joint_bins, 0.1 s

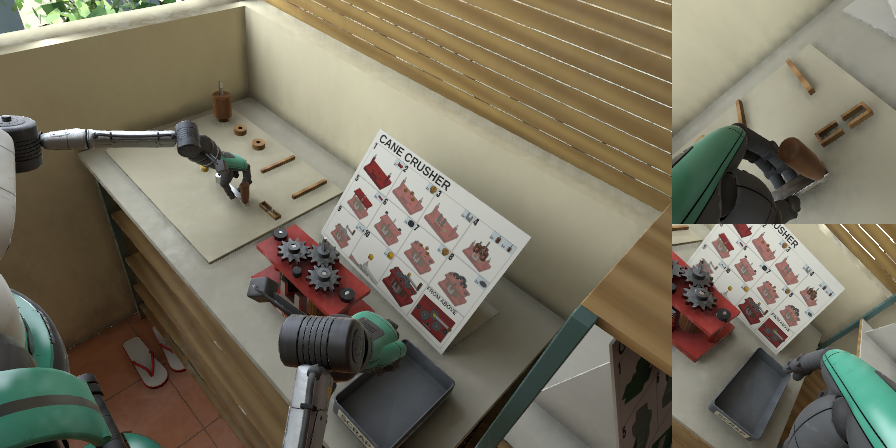R joints 68 89 -38 129 85 -75 32, 432 -288 263, 0 1 -100, 98 18 0, 96, tips 15 -12 123, 23 106 124, 6 106 125, -10 40 66, -21 39 60. L joints 68 61 -68 84 57 -51 34, 620 356 36, 0 -2 -100, -100 -7 0, 11, tips 14 -33 124, 23 -59 125, 6 -59 125, -10 -42 56, -22 -41 51. Torso joints 230. Base. Camera 159 -502 846, 51 52 -68, 77 -63 9

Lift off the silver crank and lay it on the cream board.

128 128 128 128 128 128 128 255 128 128 128 128 128 128 128 128 128 128 128 128 128 128 128 127 127 128 126 128 130 128 0 128 128 128 128 128 128 128 128 128 128 128 128 128 128 128 128 128 128 128
